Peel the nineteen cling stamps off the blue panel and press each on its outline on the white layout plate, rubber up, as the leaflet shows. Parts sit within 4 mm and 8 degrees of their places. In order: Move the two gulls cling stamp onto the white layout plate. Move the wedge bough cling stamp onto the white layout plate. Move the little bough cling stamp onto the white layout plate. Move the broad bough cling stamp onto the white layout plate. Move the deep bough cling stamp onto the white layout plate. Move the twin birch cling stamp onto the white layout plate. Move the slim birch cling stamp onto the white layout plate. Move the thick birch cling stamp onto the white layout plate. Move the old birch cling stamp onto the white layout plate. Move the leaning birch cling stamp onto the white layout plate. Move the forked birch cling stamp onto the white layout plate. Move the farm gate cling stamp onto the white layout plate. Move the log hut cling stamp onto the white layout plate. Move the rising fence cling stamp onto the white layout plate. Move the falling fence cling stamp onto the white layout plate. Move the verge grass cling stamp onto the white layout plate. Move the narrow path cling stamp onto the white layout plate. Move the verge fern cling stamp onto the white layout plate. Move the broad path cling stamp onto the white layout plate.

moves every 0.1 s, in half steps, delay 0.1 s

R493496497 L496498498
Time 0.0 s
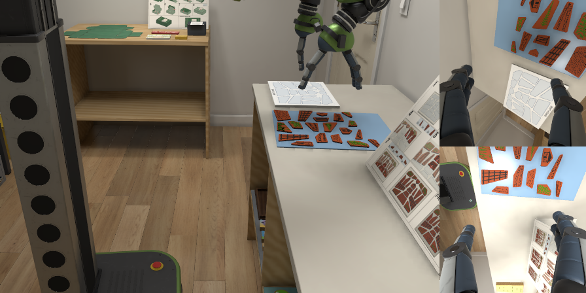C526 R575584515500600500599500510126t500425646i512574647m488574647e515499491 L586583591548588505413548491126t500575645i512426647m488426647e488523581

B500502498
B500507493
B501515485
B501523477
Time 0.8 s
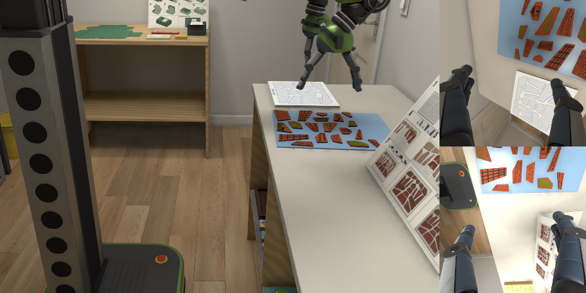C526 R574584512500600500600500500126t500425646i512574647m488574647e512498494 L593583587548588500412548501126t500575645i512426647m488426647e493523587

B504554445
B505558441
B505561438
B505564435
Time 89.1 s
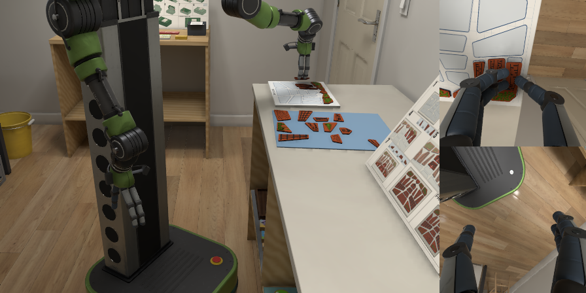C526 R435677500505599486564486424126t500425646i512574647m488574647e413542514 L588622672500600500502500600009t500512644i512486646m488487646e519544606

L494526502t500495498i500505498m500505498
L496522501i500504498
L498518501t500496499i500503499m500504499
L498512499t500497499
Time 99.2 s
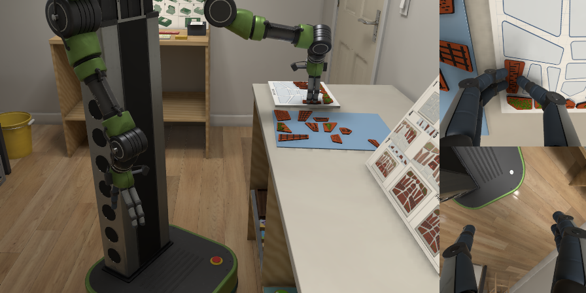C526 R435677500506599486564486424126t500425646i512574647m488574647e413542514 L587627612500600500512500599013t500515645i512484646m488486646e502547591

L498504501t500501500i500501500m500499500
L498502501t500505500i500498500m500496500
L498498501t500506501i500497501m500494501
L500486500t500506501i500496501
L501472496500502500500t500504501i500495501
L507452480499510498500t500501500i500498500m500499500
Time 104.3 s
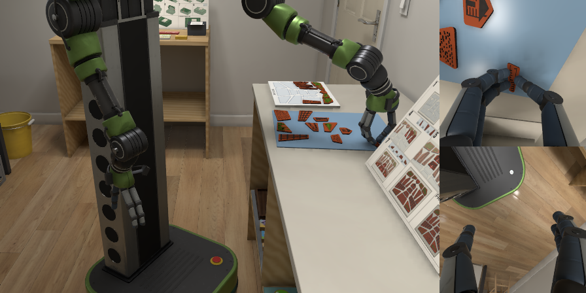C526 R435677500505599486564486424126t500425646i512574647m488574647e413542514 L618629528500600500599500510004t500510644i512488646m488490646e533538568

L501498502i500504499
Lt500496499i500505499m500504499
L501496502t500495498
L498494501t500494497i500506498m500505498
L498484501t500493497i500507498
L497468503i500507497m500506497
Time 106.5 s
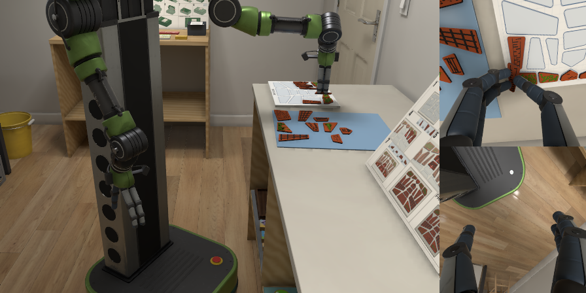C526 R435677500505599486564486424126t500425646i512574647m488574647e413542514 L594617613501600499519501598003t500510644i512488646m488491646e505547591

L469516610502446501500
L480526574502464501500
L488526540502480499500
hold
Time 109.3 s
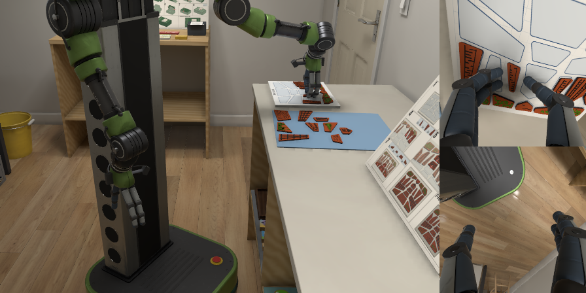C526 R435677500505599486564486424126t500425646i512574647m488574647e413542514 L589628631500600500486500599036t500527645i512474646m488475646e511547594

L498498499i500500501
L498496499i500501500m500500501
L498488499t500497500i500502500m500502500
L498478499t500499500i500501500m500501500
L497462490500506500500
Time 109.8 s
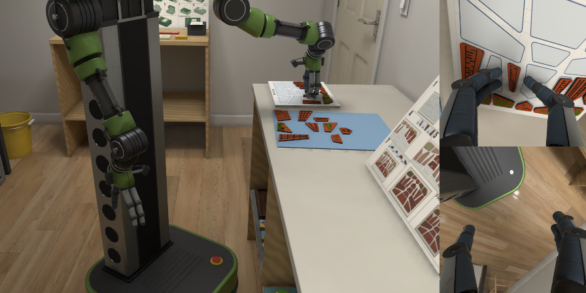C526 R435677500505599486564486424126t500425646i512574647m488574647e413542514 L588627631500600500486500599035t500526645i512475647m488474647e511547594

L496446476500516500500
L490446440500538500500
L484462399500564500500
L478480361500588500500
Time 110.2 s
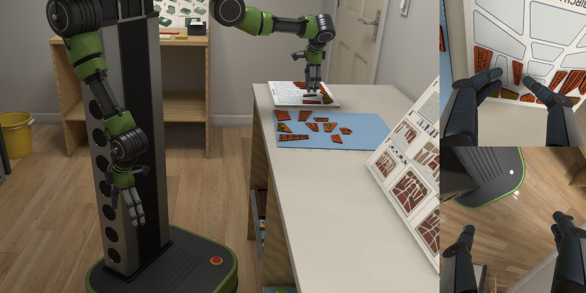C526 R436677500505599486564486424126t500425646i512574647m488574647e413542514 L588620627500600500495500600034t500526645i512475647m488475647e506547592

L475492341500602500500
L474496333498610499500
L474500331498614499500
L474500331498618499500
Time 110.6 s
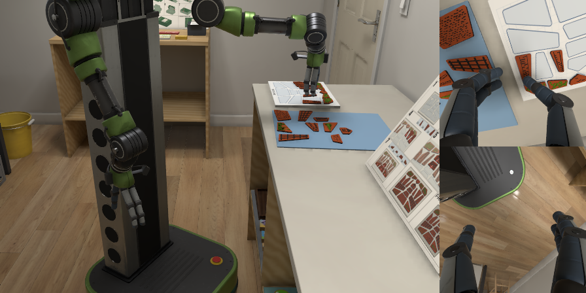C526 R435677500505599486564486424126t500425646i512574647m488574647e413542514 L584617602500600501549499587034t500526645i512475647m488475647e491547591

L476502331498618501500
L477508343496610501500
L480518362496596501500
L485530396496572501500
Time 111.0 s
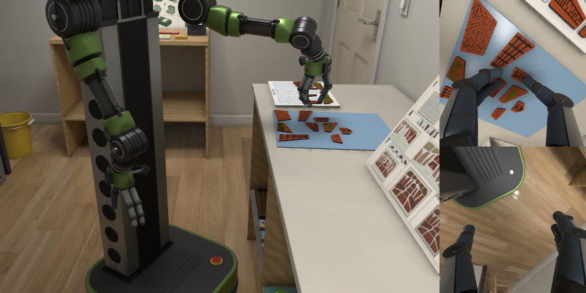C526 R435677500505599486564486424126t500425646i512574647m488574647e413542514 L580618570500600501595500530034t500526645i512475647m488475647e484547596

L491538436498544499500
L496536468498522499500
hold
L499510496498502501500
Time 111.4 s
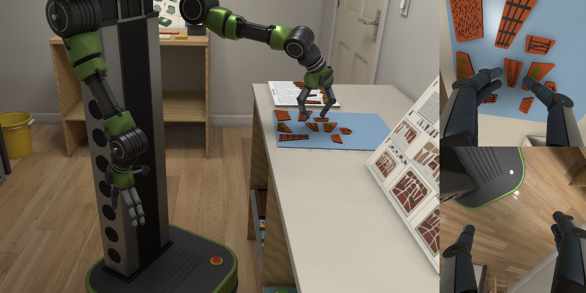C526 R435677500505599486564486424126t500425646i512574647m488574647e413542514 L578623560500600501600500505034t500526645i512475647m488475647e486547597

hold
hold
hold
hold
L500512500
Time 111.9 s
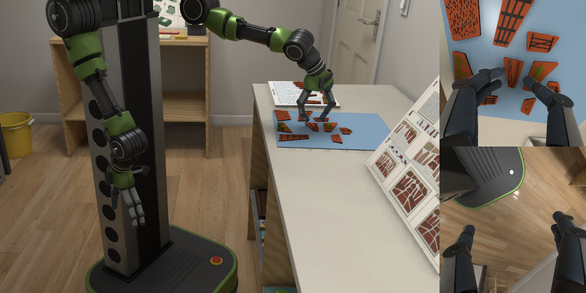C526 R435677500505599486564486424126t500425646i512574647m488574647e413542514 L578624559500600500600500504034t500526645i512475647m488475647e486547596

L500526500
L498530501
L498526501
hold
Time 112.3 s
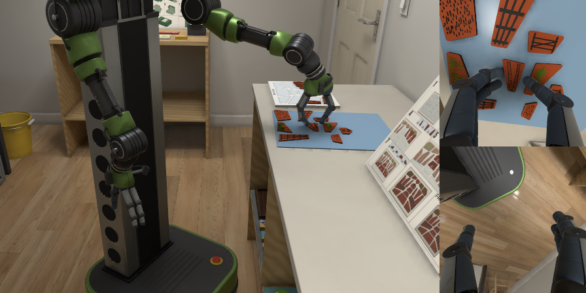C526 R435677500505599486564486424126t500425646i512574647m488574647e413542514 L578628559500600500600500504034t500526645i512475647m488475647e487547596

hold
hold
L501500502
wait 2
Lt500495500i500506500m500505500
hold
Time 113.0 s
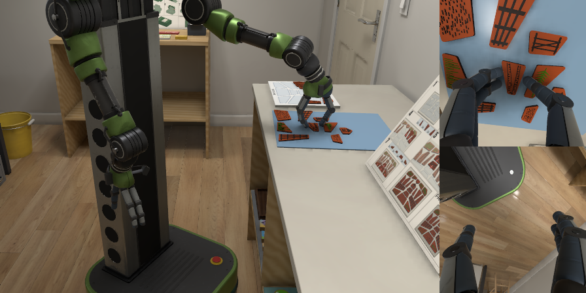C526 R435677500505599486564486424126t500425646i512574647m488574647e413542514 L578629559500600500600500504034t500526645i512475647m488475647e488547596

Lt500495500i500506500m500505500
Lt500495500i500500499m500505500
Lt500495500m500505500
L500500500t500501500m500505500
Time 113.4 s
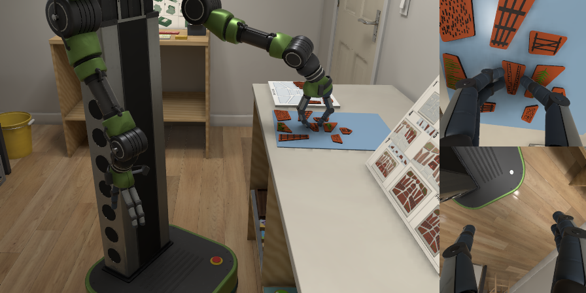C526 R435677500506599486564486424126t500425646i512574647m488574647e413542514 L578629559500600500600500504024t500521645i512478647m488480647e487547596

Lm500505500
Lt500496499i500502500m500503499
Lt500492498i500504499m500504498
Lt500493498i500504499
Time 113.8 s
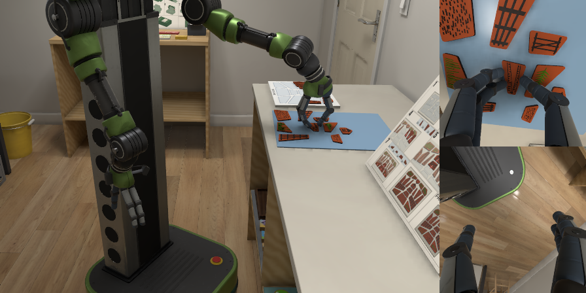C526 R435677500506599486564486424126t500425646i512574647m488574647e413542514 L578629559500600500600500504019t500518645i512479646m488484647e487547596

hold
Lt500495499i500503500m500504499
L498500501t500495498i500504499
L498498501t500494498i500505499m500505498
Lt500493497m500506498
L500496500t500492497i500506498
L500486500t500491497i500507498m500507498
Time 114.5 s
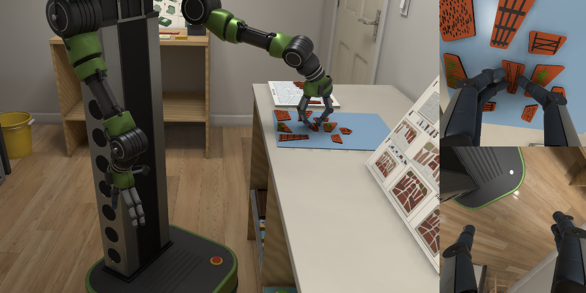C526 R435677500505599486564486424126t500425646i512574647m488574647e413542514 L578629559500600500600500504017t500516644i512480646m488485646e487547596

L500472500500498500500t500490496m500508497
L500456508500484500500i500508498m500509497
L503442518500460500500
L507444533500428500500
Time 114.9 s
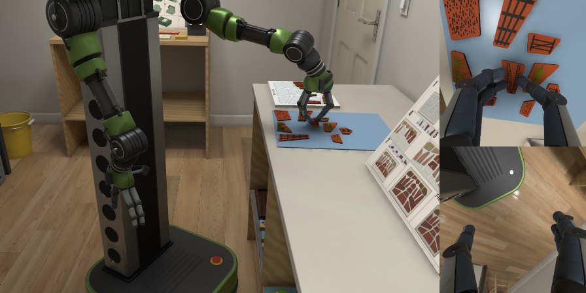C526 R435677500505599486564486424126t500425646i512574647m488574647e413542514 L578624560500600500600500508017t500516644i512480646m488484646e487547596

L508460547500398500500
L513478559500376500500
L512490563500366500500
L515496564502362499500
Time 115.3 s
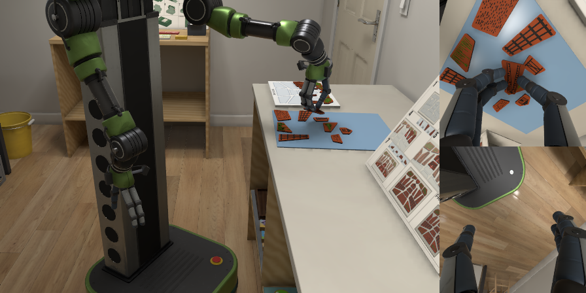C526 R435677500506599486564486424126t500425646i512574647m488574647e413542514 L580618568500600499578501563017t500516644i512480646m488484647e489547595

L513500565502362499500
L513500565499360496500
L511500565494362487500
L509500566490364478500
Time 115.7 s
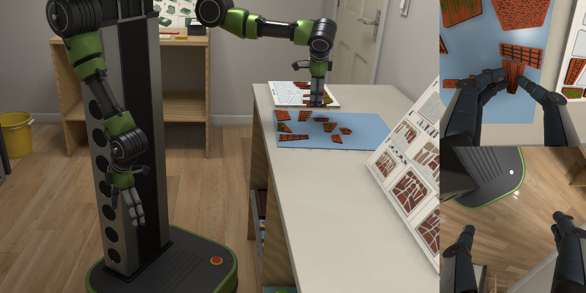C526 R435677500505599486564486424126t500425646i512574647m488574647e413542514 L582617579503600498507501600017t500516644i512480646m488484647e498548590

L507500564486366471500
L507498564481368468500
L507498564480368470500
L509496564475368476500
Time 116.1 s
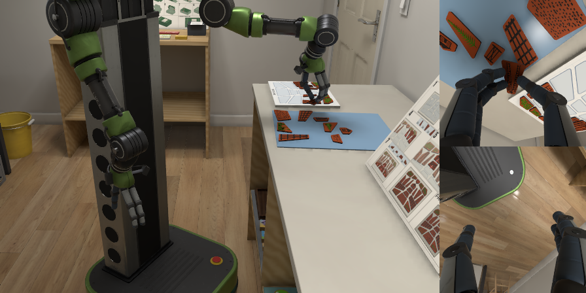C526 R435677500505599486564486424126t500425646i512574647m488574647e413542514 L584617590521598498435515574017t500516644i512480646m488484647e500548590

L509496564471366485500
L511496565468366490500
L513498567467366492500
L512500567466368497500
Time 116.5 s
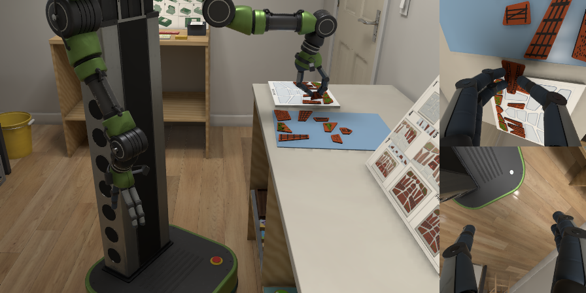C526 R435677500505599486564486424126t500425646i512574647m488574647e413542514 L586617601531595503405530503017t500516644i512480646m488484647e500548591

L511502565465368501500
L513502565465368507500
L513502565467368517500
L514506560470378527500
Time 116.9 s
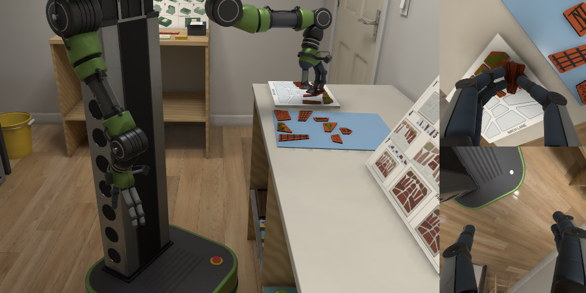C526 R435677500505599486564486424126t500425646i512574647m488574647e413542514 L589617612525597506433522429017t500516644i512480646m488484647e505547593

L512510553474392536500
L511516541480414534500
L506520530488436524500
L503520520495460514500
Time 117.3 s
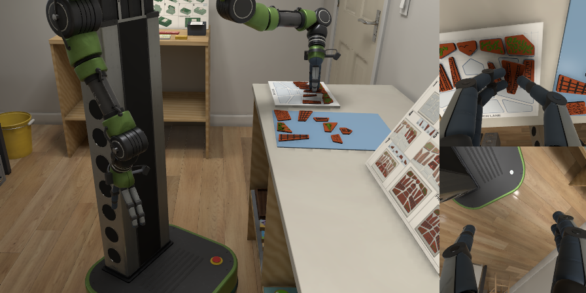C526 R436677500505599486564486424126t500425646i512574647m488574647e413542514 L590620621504600501485501401017t500516644i512480646m488484647e515546599

L500512508499478504500
L499504502
hold
hold
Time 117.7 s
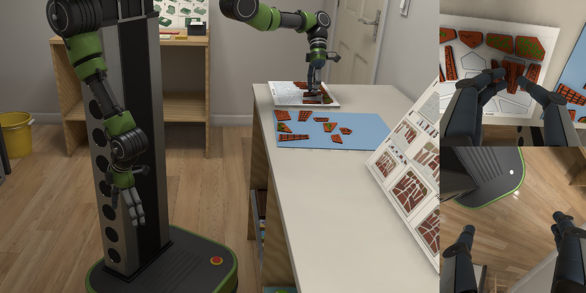C526 R435677500505599486564486424126t500425646i512574647m488574647e413542514 L591622623500600500499500400017t500516644i512480646m488484647e517545601

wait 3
L498498499
hold
hold
L499512496500502500500t500491497i500507498m500507497
L498522494t500493498i500506498m500506498
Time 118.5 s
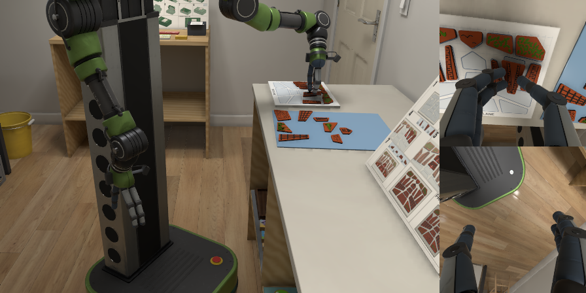C526 R435677500505599486564486424126t500425646i512574647m488574647e413542514 L591622623500600500499500400017t500516644i512480646m488484647e517545601

L499528496t500494498i500505498
L499524498t500495498i500504498m500505498
L499518498i500504499m500504498
L499514498t500496498i500503499
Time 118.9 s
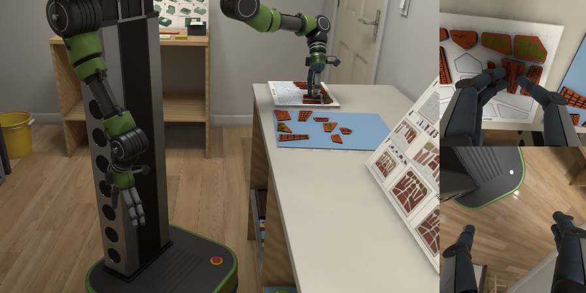C526 R435677500505599486564486424126t500425646i512574647m488574647e413542514 L591626622500600500498500400017t500516645i512480646m488485646e518545602

Lt500496499m500504499
hold
Lm500503499
hold
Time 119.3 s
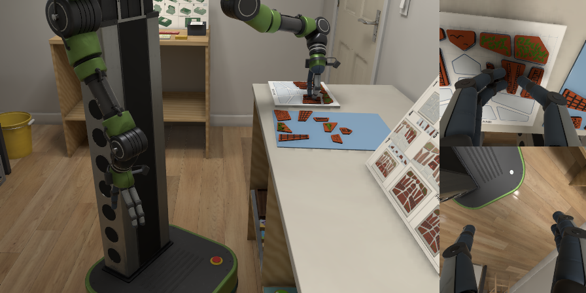C526 R435677500506599486564486424126t500425646i512574647m488574647e413542514 L591627622500600500498500400017t500516645i512480646m488484646e518545602

hold
Lt500497499m500503499
L498504499t500501500i500501500m500499500
L498502499t500505501i500499501m500495501
L498498499t500507501m500494501
L498490499t500508501i500498501
L499480496
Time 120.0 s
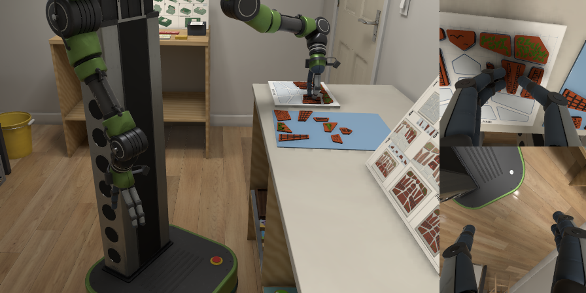C526 R435677500505599486564486424126t500425646i512574647m488574647e413542514 L591627622500600500498500400024t500521645i512480646m488480647e518545602

L498460492t500501500
L498446478
L495450443500498500500
L493464403500496500500
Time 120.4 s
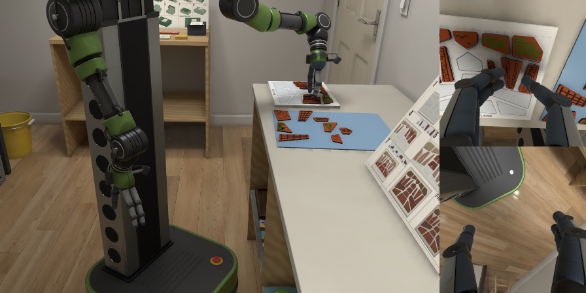C526 R436677500505599486564486424126t500425646i512574647m488574647e413542514 L591622621500600500498500400028t500523645i512478647m488479647e516545600

L491482370500496500500
L488492354500496500500
L489498348
L490500352498496501500
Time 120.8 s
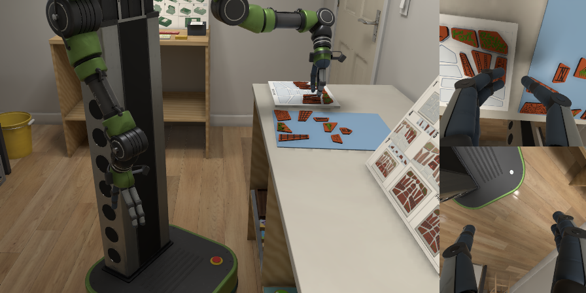C526 R435677500505599486564486424126t500425646i512574647m488574647e413542514 L590617602500600501500501400028t500523645i512478647m488479647e508547594

L491512372
L492526399
L495536435
L497538464
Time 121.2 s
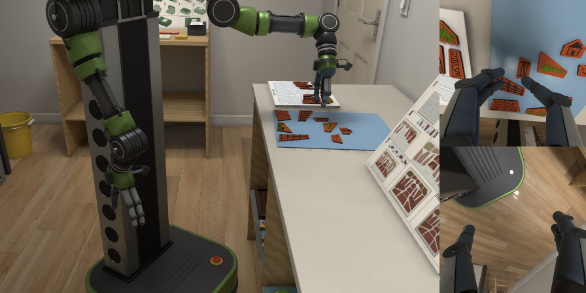C526 R435677500505599486564486424126t500425646i512574647m488574647e413542514 L588619579499600501502501400028t500523645i512478647m488479647e504547591

L498526486
hold
hold
hold
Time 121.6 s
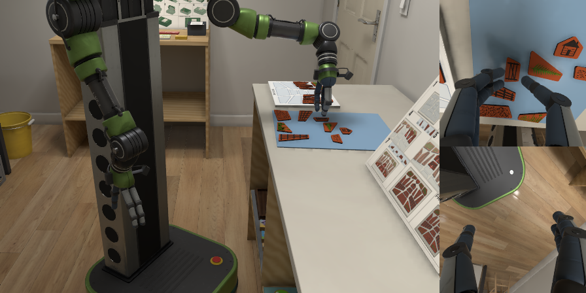C526 R435677500505599486564486424126t500425646i512574647m488574647e413542514 L588624574500600500502500400028t500523645i512478647m488479647e504547591

L501512502t500501500i500499500m500498500
L502526501
L502530501499498498500i500499500
L500524500t500501500
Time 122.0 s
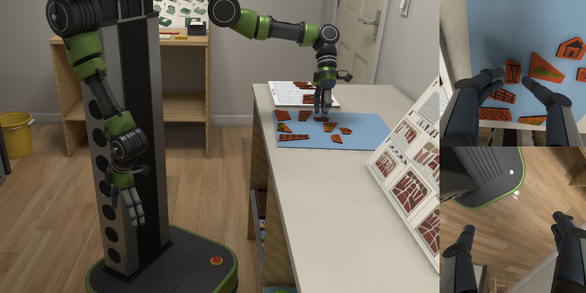C526 R435677500505599486564486424126t500425646i512574647m488574647e413542514 L588627574500600500502500400030t500524645i512477647m488477647e505547591

L500514500
hold
hold
hold
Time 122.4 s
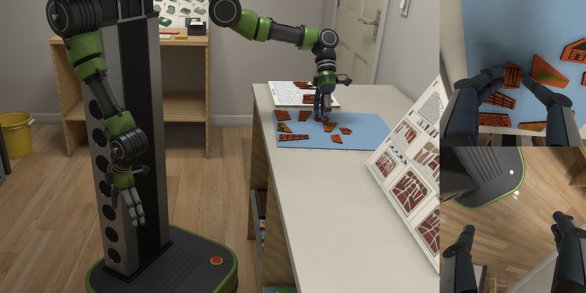C526 R435677500505599486564486424126t500425646i512574647m488574647e413542514 L588629574500600500503500400031t500524645i512477647m488477647e506547591

Lt500496500i500505500m500505500
Lt500495500i500506500m500506500
Lt500495500i500506500
Lt500495500i500506500m500501500
Lt500495500i500501499
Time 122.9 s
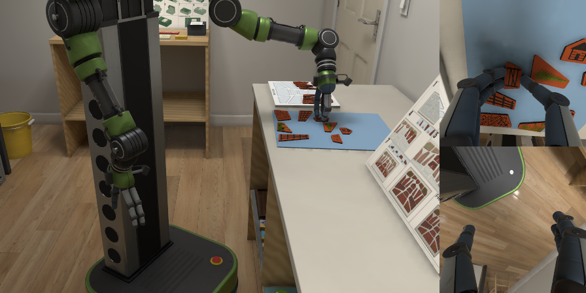C526 R435677500505599486564486424126t500425646i512574647m488574647e413542514 L589629575500600500503500400022t500520646i512481647m488480647e506547591

Lt500496498i500504498m500505498
Lt500496498i500505498m500506498
Lt500495498i500506498m500507498
L498498501i500506499
Lt500497499i500505499m500506499
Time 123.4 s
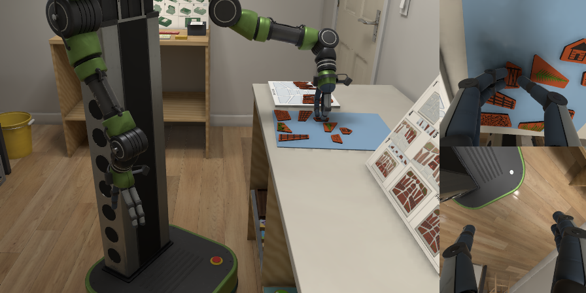C526 R435677500505599486564486424126t500425646i512574647m488574647e413542514 L589629575500600500503500400015t500515644i512484646m488482646e506547591

L498498499t500496499i500505499m500506499
L499496498t500495498i500505498
L500492500t500494498i500506498m500506498
L500480500t500493498
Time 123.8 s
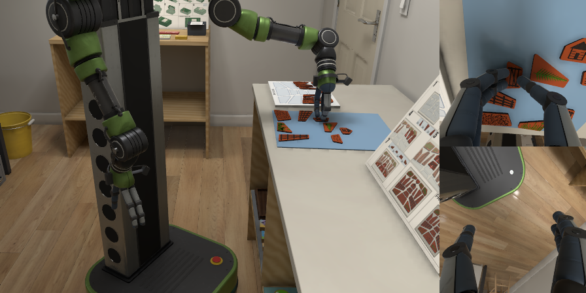C526 R435677500505599486564486424126t500425646i512574647m488574647e413542514 L588629574500600500503500400013t500516644i512486646m488485646e505547591

L499468504500498500500t500492497i500507498m500507498
L498450515500490500500t500491496i500507497m500507497
L495438535500478500500t500490496i500508497m500508497
L493448574500450500500
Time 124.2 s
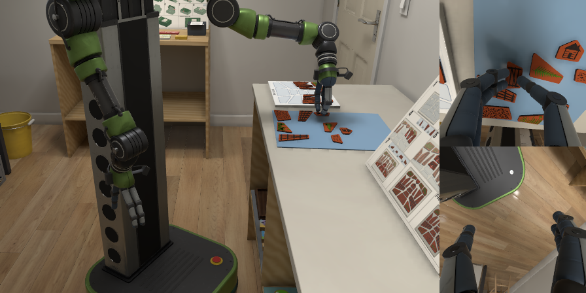C526 R435677500505599486564486424126t500425646i512574647m488574647e413542514 L588621577501600500508500400013t500516644i512486646m488485646e502548591

L493468614500422500500
L490486641501402502500
L491494653500394500500
L490498658500392500500
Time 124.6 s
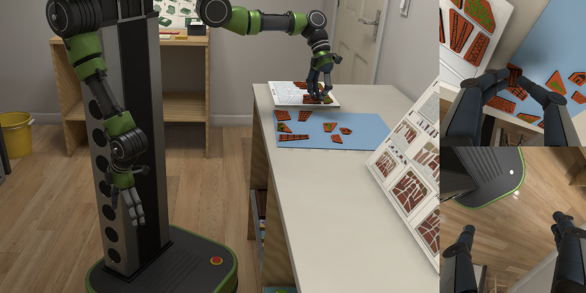C526 R435677500505599486564486424126t500425646i512574647m488574647e413542514 L587617595500600499549499413013t500516644i512486646m488485646e497548591

L490500658502392499500
L490502658502394501500
L492502651502398501500
L493506636502410499500
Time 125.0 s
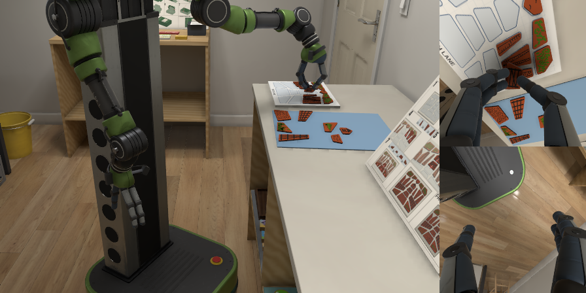C526 R435677500505599486564486424126t500425646i512574647m488574647e413542514 L585617625500600499594500465013t500516644i512486646m488485646e495548589

L495512615502424499500
L494522580502446499500
L499526550502468501500
L498522523502484501500
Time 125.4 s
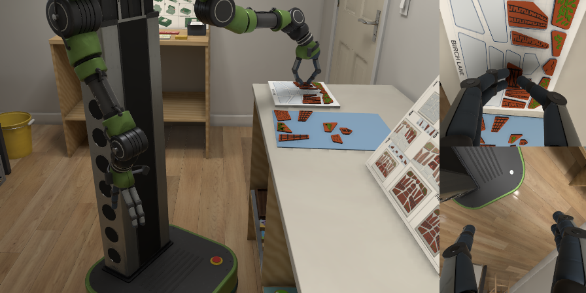C526 R435677500505599486564486424126t500425646i512574647m488574647e413542514 L585620640500600499600500500013t500516644i512486646m488485646e498548591

hold
hold
hold
hold
L498510501t500492497i500507497m500507497
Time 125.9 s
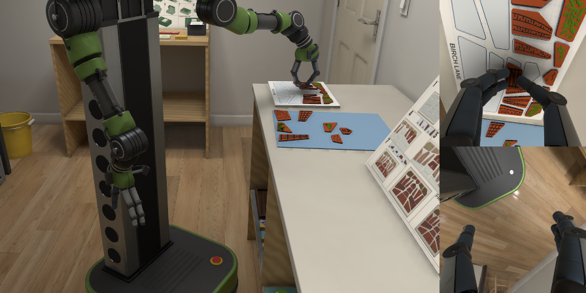C526 R435677500505599486564486424126t500425646i512574647m488574647e413542514 L585622642500600499600500504013t500516644i512486646m488485646e499548592

L497522503501502498500t500494498i500506498m500506498
L497528503t500495498i500505498m500505498
L499526502i500504498m500504498
L499518502t500496499i500503499
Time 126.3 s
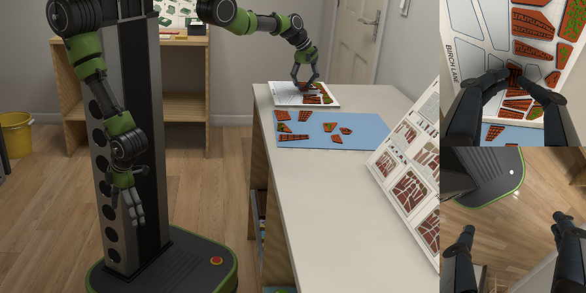C526 R435677500505599486564486424126t500425646i512574647m488574647e413542514 L584625642501600500600499503013t500516644i512486646m488485646e499548592

L498514501m500503499
Lt500497499
hold
hold
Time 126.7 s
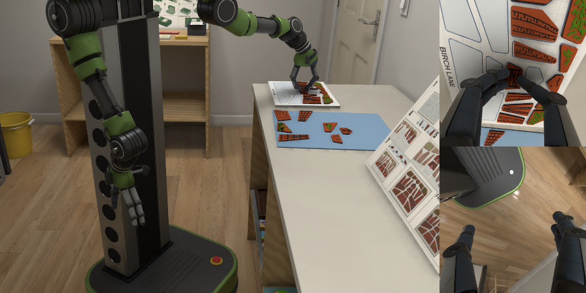C526 R435677500506599486564486424126t500425646i512574647m488574647e413542514 L584627643501600500600499503013t500516645i512486646m488485646e500548593

L499504498t500498499i500501499m500501499
Lt500502500i500497500m500497500
L499500498t500507501i500492501m500492501
L498496499t500509501i500490501m500491501
L498484499t500510501i500491501
L498470494500504500500t500505500i500496500
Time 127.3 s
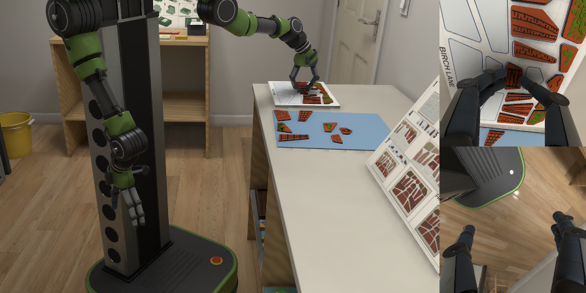C526 R435677500505599486564486424126t500425646i512574647m488574647e413542514 L584627643501600500600499503024t500521645i512480646m488479646e500548593

L503452479500522500500t500501500
L507444455500544500500
L514454422501578502500
L519474392501608502500
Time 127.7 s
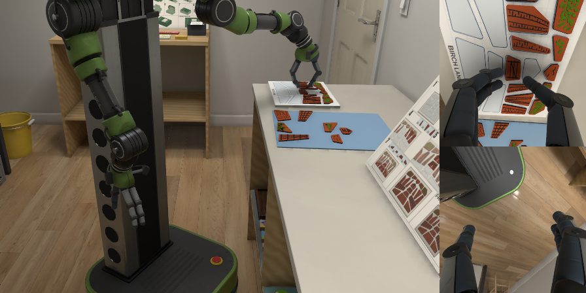C526 R435677500505599486564486424126t500425646i512574647m488574647e413542514 L585619638501600500599499488032t500525645i512476646m488476646e498548591

L524490372500628500500
L526496365498638501500
L526498363498640501500
L526500363498640501500
